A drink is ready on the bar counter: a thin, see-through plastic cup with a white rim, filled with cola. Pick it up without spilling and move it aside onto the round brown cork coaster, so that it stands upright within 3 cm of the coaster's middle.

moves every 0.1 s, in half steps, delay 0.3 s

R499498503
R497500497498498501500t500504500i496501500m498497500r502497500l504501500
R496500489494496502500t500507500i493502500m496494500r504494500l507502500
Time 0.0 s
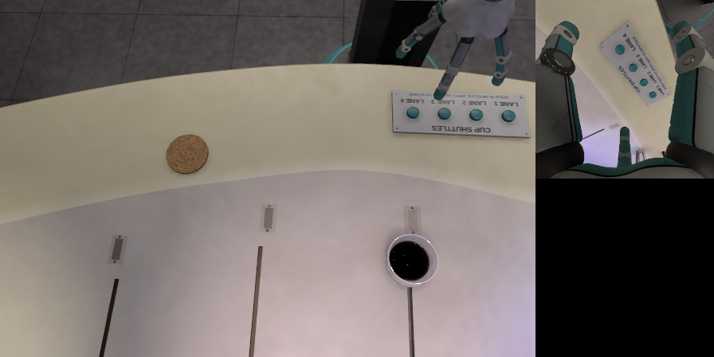C570 R572651366500600499600500492158t500410647i585472647m553573647r447573647l415472647e596582466

R492504471488490502500t500510500i491503500m494492500r506492500l509503500
R489508451482486504500t500510500i490503500m494491500r506491500l510503500
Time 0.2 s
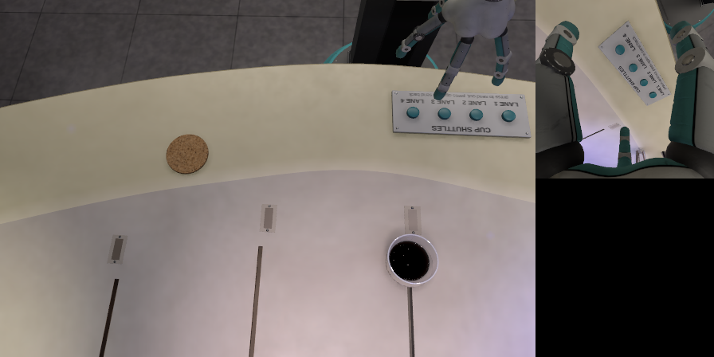C570 R572651366500600499600500492158t500410647i585472647m553573647r447573647l415472647e596582466

R483512434477480508500t500509500i490503500m494491500r506491500l510504500
R480512420474476509500t500506500i491503500m495493500r505493500l509503500
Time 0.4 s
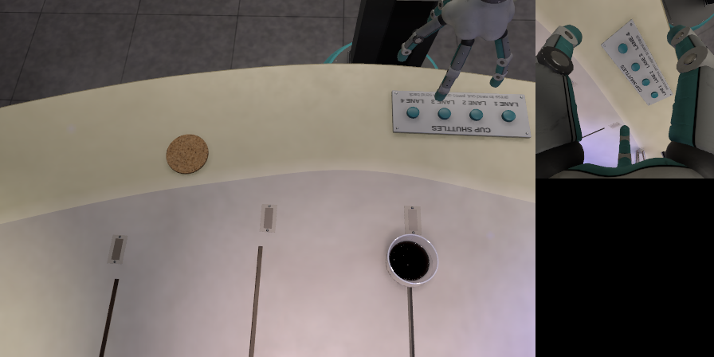C570 R572651365499600498600501494156t500414647i582473647m551570647r449570647l418473647e596582465

R480512412474474511500t500505500i496501500m498497500r502497500l504501500
R479512410475474513500t500501500i500501500m499500500r501500500l500500499
